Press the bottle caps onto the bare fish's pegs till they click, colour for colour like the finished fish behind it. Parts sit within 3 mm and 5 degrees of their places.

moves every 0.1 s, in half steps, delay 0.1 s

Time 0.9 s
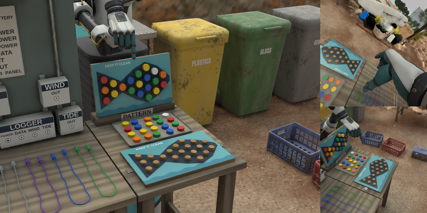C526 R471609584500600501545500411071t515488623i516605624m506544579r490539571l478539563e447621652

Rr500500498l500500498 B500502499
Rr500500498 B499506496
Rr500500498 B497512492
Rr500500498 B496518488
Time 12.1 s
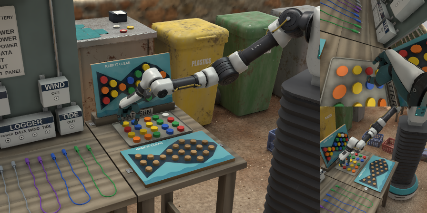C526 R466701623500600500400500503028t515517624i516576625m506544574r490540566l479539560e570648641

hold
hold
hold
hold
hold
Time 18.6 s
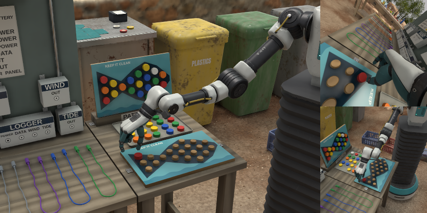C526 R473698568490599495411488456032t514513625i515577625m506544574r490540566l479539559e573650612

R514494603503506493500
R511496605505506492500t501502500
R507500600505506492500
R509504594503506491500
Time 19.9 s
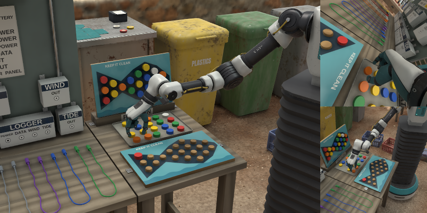C526 R476702603499600500407499463028t515517625i515577625m506544574r490540566l479539559e575653641

R502526496t500505500
R502518499t500505500i500495500
R503508501t500504500
Rt500505500i500495500
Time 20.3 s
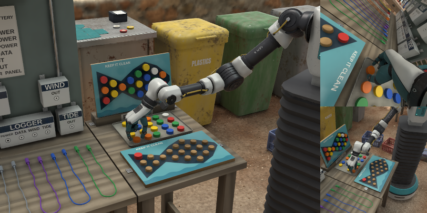C526 R476707603500600500407500463020t515523625i515572625m506544574r490540566l479539559e575654638

Rt500505500i500495500
R502490499t500502500i500498500
R503476498t500507498i501493498m500500499r500500499
R503462493t501514496i502486496m500500497r500500497l500500498
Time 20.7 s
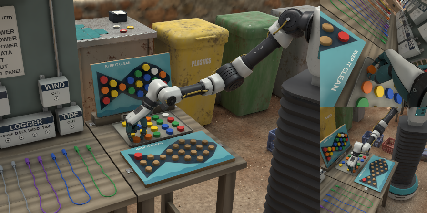C526 R476708603500600500407500463015t515526625i515569626m506544574r490540566l479539559e575654638

R506458477t502520494i503480494l501500497
R512460456499498498500i503482494m500500497r500500497
R517466430499496498500t502520494i503481494m500500497r500500497l501501497
R520472413500494500500m500500497
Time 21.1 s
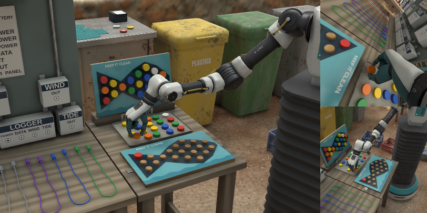C526 R477701598500600500407500462013t515527624i516567625m506544571r490540563l479539557e574653637

R521482403m500500497r500500497l500500498
R523490402500496500500m500500497r500500497l500500498
R523496402500496500500
R522496405500494500500m500500497r500501497l500501498
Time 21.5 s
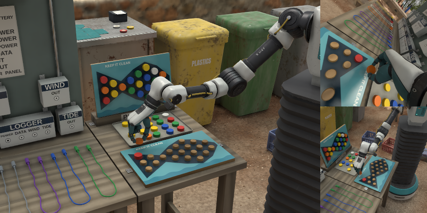C526 R480698580500600500409500459013t515527624i516567625m506544567r490540560l479539554e575654623

R520500409501494502500
R518504417
R515516438500496500500m500501498r499501499l500501499
R510520460
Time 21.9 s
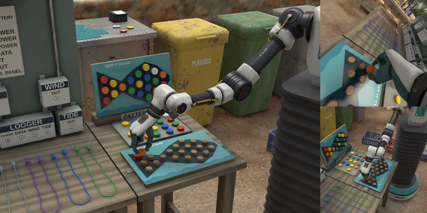C526 R484699562500600501410500456013t515527624i516567625m506544564r490541557l479540552e577652608

R506516484
R504504495t503520494r500502499l500501499
hold
hold
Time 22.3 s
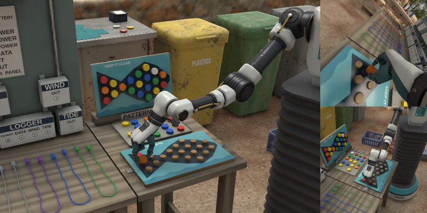C526 R485702557501600500411501455013t515527624i516567625m506545563r490542556l478541551e578651604

R503510501t501510498i501491498r500499500
R504522502501500502500t499500500i500499500l500499501
R504516502t499498500i500502500
R503496501499500503500t499496500i500504500
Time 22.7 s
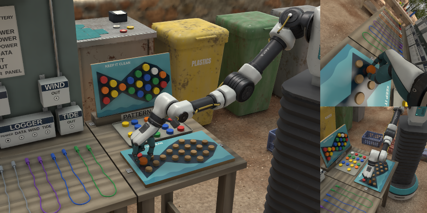C526 R485704557500600501411501455014t516526625i516567625m506545563r490542556l478542551e578651604

R503478501497500507500t500491500i500509500m500499503r500499502l501500501
R496466498493498512500t500491499i500509500m500500506r500499504l501499504
R477470491490498518500t500494500i499505500m500500506l501499503
R460484483489500519500t500498500m500500506r500499506l501499505
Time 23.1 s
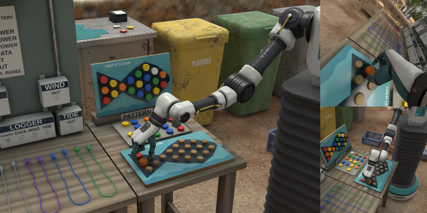C526 R484702557496600499411496455026t515519625i516575625m506544566r490541558l478541553e579653605

R469508485493500514500m500499505
R487522491t500501500m500499504r500500504l500499504
R503534501m500500503r500500502l500500502
R507546503r500500502l500500502
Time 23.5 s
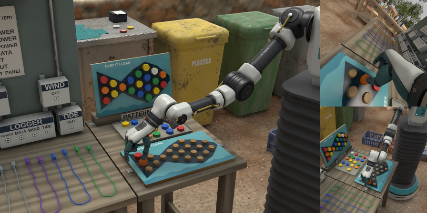C526 R478701554486599493412485455032t515513624i515577625m506543573r490540564l479539558e577649603

R507546503t501506500m500500501
Rt501506500
Rt501507500
Rt501507501
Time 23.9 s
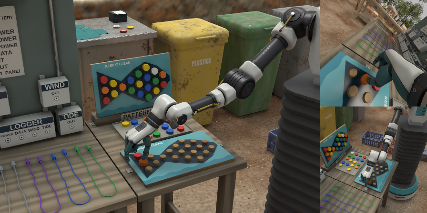C526 R478701554487599493412485455031t514514624i515577625m506544574r490540566l478539560e576647602

Rt501508501
R506524501t502509501
R504492502t502510501
R507474515499506503500
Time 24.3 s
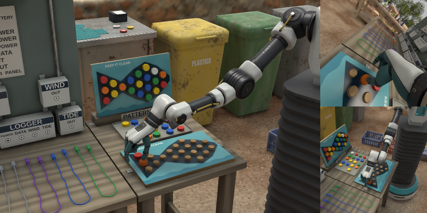C526 R478701554488599494412487455030t514515624i515577625m506544574r490540566l478539560e575647601

R513470535501516502500
R530480561503524501500t500497499
R539488587503526498500t499495499
R544494605503526498500
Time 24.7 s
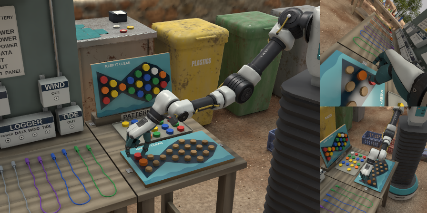C526 R480698560488599496408488463022t516523625i515577625m506544574r490540566l478539560e579654608

R542496609505526497500t499497500
R542500609506526494500
R539498605506526494500
R540498607504526495500
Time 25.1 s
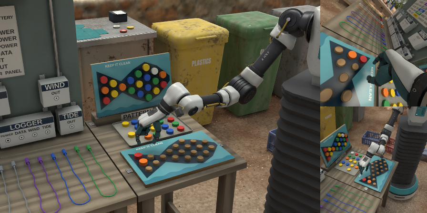C526 R488698581490599501403490479027t515518624i515577625m506544574r490540566l478539560e586663626

R540496607504526495500
R540496610506526494500
R539496608506526494500
R540496607507526496500
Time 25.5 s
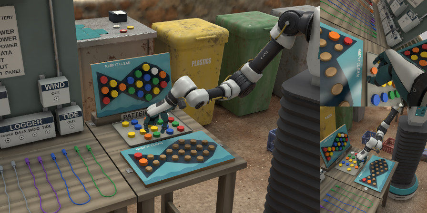C526 R496698603494600505400494497028t515517624i515577625m506544574r490540566l478539560e590664647

R540498607505526497500
R539498605504526495500
R538498607504526495500
R537498602506526494500
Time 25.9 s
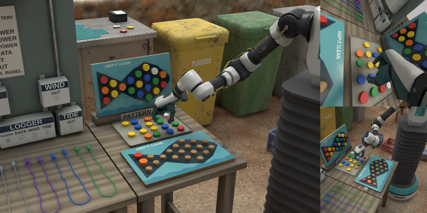C526 R504698625498600509401496515028t515517624i515577625m506544574r490540566l478539560e591654670

R537504598506526494500
R531512578504524495500
R523522554504522495500
R512522530503518498500
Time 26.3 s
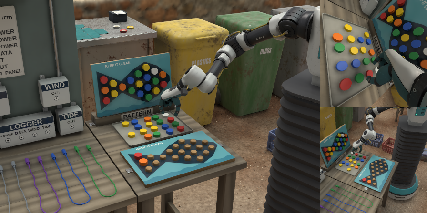C526 R512699644503599512405499532028t515517624i515577625m506544574r490540566l478539560e587631690

hold
hold
R501496497
hold
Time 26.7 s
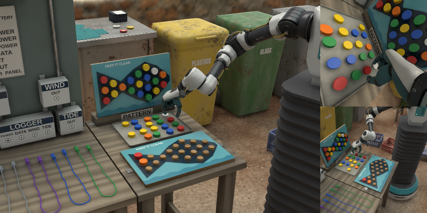C526 R513702648504599513408499539028t515517624i515577625m506544574r490540566l478539560e588633690

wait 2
R499498498
hold
R499498498
hold
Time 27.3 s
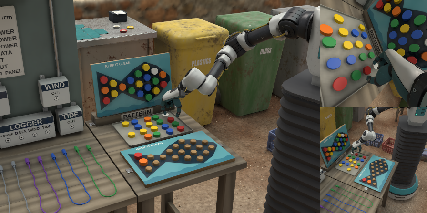C526 R513702648505599513408499539028t515517624i515577625m506544574r490540566l478539560e589634689

R501498497
hold
R501500497t500505500i500495500
R501512497499500498500
R501526497t500505500
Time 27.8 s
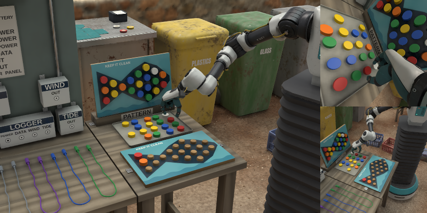C526 R513703648504599513408499539026t515518624i515576625m506544574r490540566l478539560e589635689

R501528497t500504500i500495500
R502520499t500504500
R502510499t500504500i500495500
R502504499t500504500i500495500
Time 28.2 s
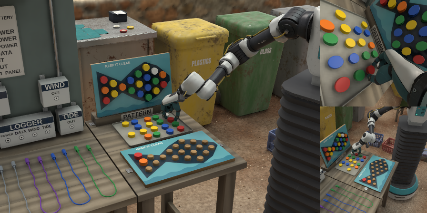C526 R513708648505599513408500539017t515524624i515570625m506543574r490540566l478539560e593642686

R501498497t500504500i500495500
R501492497t501506499i501494499m500500499l500500499
R501478497t501513496i502487496m500500497r500500497l500500497
R499462491t502520494i503481494l501500497
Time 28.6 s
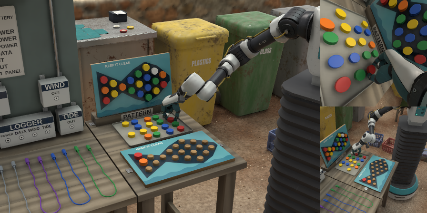C526 R513708648505599513408500539015t515526625i515568626m506543574r490540566l478539559e593643685

R495456470500490500500m500500497r500500497
R490462444500480500500t502520494i503481494m500500497r500500497l501501498
R484468415502474499500m500500497l501501498
R478474393502474499500m500500497r500500497l500500498
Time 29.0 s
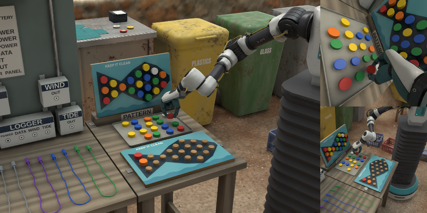C526 R512701643504599513406500533013t515527624i515566625m507544570r490540562l479540556e590640686

R475482380500474500500m500500497r500500497l500500498
R476492378500474500500
R475496380500474500500m500500497r500501497l500501498
R476498382500474500500
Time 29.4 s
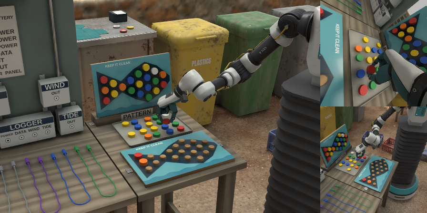C526 R507698621503599514401501516013t515527624i516566625m507544567r490540559l479540554e592659662

R477498384501474502500
R477498384499474503500m500501498r500501499l500501498
R477496384499474503500
R477496384498474501500
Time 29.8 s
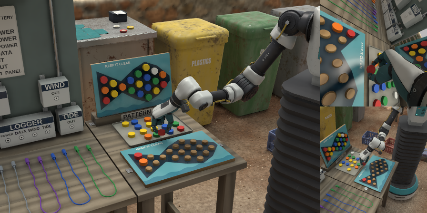C526 R502698598500599514400501498013t515527624i516566625m507544564r490541557l478541552e591666636

R477496384500474500500r499501499
R477496384500474500500
R477496384498474501500
R478496385499474503500
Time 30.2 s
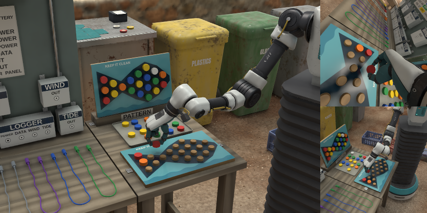C526 R496698574498599514402501480013t515527624i516566625m507545563r490542556l478542551e588663614

R481500393499474503500
R482504402498474501500
R487514428498478501500
R492520455498482501500
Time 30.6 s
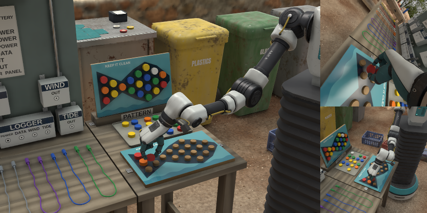C526 R491699552495599514407501462013t515527624i516566625m507545563r490542556l478542551e584653597

R498518482
R501504494498496501500
hold
R504496502
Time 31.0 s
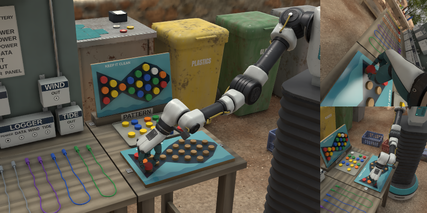C526 R490702546494599513411500455013t515527624i516566625m507545563r490542556l478542551e582649593

hold
hold
R505496504
R506504506
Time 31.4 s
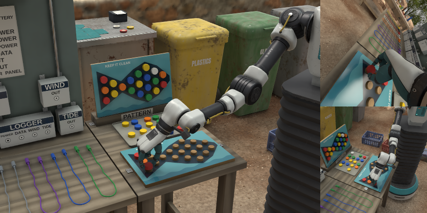C526 R490702546494599512411500455013t515527624i516566625m507545563r490542556l478542551e582649593

R505516504
R503520501
hold
R503500501
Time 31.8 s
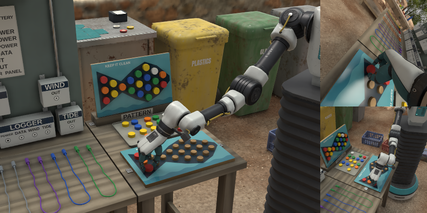C526 R490705546494599512411500455013t515527624i516566625m507545563r490542556l478542551e583649594

hold
hold
R504498502t501510498i501490498
R504496502t500501500i500500501
R504494502t500498500i500502500
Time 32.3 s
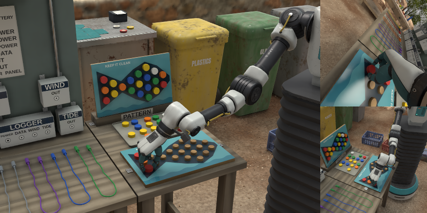C526 R490705546493599512411500455014t515527624i516567626m507545563r490542556l478542551e583649594

R503490501t500496500i500504500
R501478502494500502500t500491500i500508499m500499503r500499502l500499501
R494466499484498505500i500508499m500500506r500498506l501498505
R476470492475498509500i500505500m500500506r500500505l500499504
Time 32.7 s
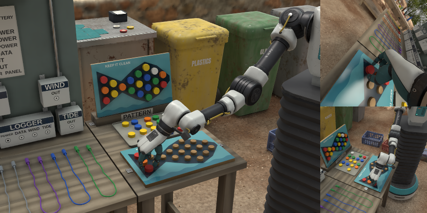C526 R490703547493599510411498455023t515521624i516573625m507544565r490542557l478541551e583650594

R460484485470498510500m500500506r500499503l501498504
R465504487478500507500m500499505r500500502l500499504
R486524493m500499504r500500502l501499504
R503534498r500500502
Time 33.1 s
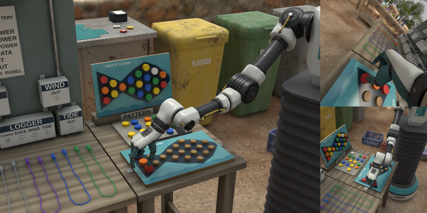C526 R483701544487599494412486455028t515516624i516577626m507543572r490540562l478539557e580649597

R508544502r500500502
R508544505t500500501i499500500m500500501r500500502l500500501
Rr500500502
hold
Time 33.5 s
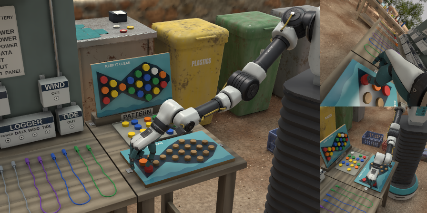C526 R483701543487599493412485455026t514518623i515577626m507543574r490541564l479539559e579646595

hold
Rt501499502r500500501
R508524505
R508490505
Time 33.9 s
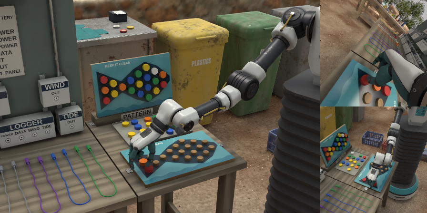C526 R483701543488599493412486455027t514518624i515577626m507543574r490541566l478539559e578646595

R503474515501500502500
R496472534501500502500t501496501
R494480561502500499500t500499500
R490490585502500496500t500500499
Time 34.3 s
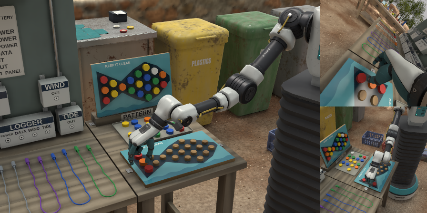C526 R482699547489599495412488455028t515516626i515577626m507543574r490541566l478539559e579650599

R485494602502500496500
R482496605502500496500
R481496603502500496500
R481496603502500496500
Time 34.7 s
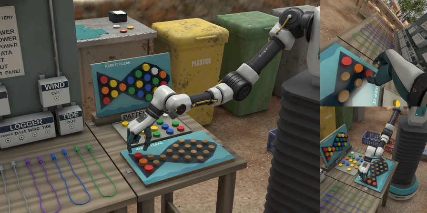C526 R479698567492600496411491455028t515517625i515577626m507543574r490541566l478539559e577654613

R483496603502500496500
R483496603503500493500
R482496602
R482496605502500496500
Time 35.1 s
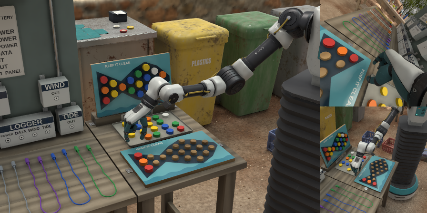C526 R475698588495600498411495455028t515517625i515577626m507543574r490541566l478539559e574653628

R482498602502500496500
R484502594504500495500
R486512578504500495500
R492522555502500496500
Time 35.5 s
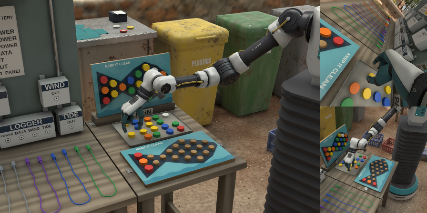C526 R471699608498600500411498454028t515517625i515577626m507543574r490541566l478539559e571649641

R498520530
hold
hold
hold
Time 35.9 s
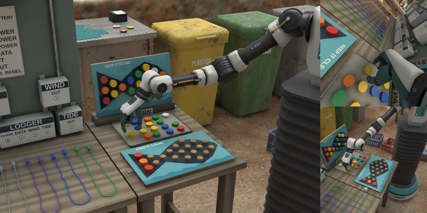C526 R470703613500600500411500455028t515517625i515577626m507543574r490541566l478539559e570647643

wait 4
R506496501
hold
hold
hold
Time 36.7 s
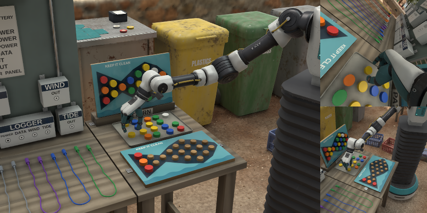C526 R471703613500600500411500455028t515517625i515577626m507543574r490541566l478539559e570648644

R502508499t499505500i500494500
R501522497
R501526497t500505500i500494500
R502518499t500505500i500494500
R503508498500500500500t500505500i500494500
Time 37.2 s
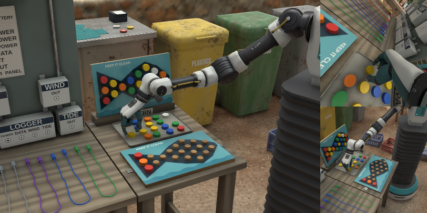C526 R470706613500600500411500455021t515521625i515571626m507543574r490541566l478539559e569648641

R504502500t500505500i500494500
R504496500t500501500i500498500
R503492501t501507498i501492498m500500499r500500499
R504476500t501513497i502486496m500500497r500500497l501500498
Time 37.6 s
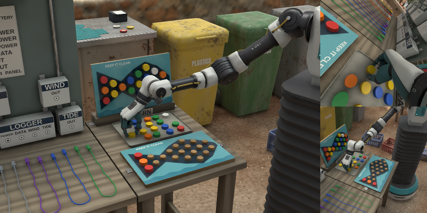C526 R470708613500600500411500455016t515524625i515567626m507543574r490541566l478539559e569648640

R506460494t502519495i503481494
R514454477m500500497r500500497l501501497
R526460455t502520495i503481494m500500497r500500497
R537468431m500500497l501500497
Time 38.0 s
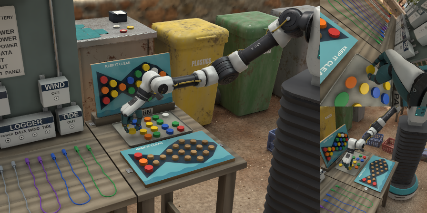C526 R471702610500600500411500455013t515526624i515565625m507543571r490541563l479539557e570648642

R545472411t501520494i503480493m500500497r500500497l500500498
R547482403m500500497l500500498
R548490400t502521494m500500497r500501497l500500498
R547496403m500500497l500501498
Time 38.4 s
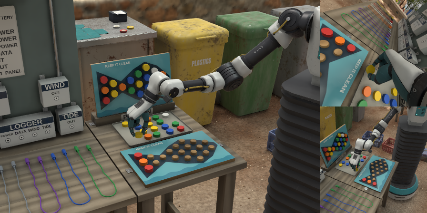C526 R479698593500600500411500455013t515526624i515565625m507543567r490540560l479540554e574653637

R547496403m500500497r500501497l500501498
R544500410
R541504416
R532516439m500501499r500501499l500501499
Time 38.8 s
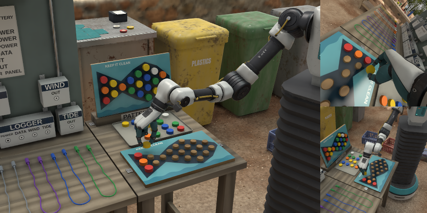C526 R488698574500600500411500455013t515526624i515565625m507543564r490541557l478541552e579658624

R522520460
R512516482
R506504494
hold
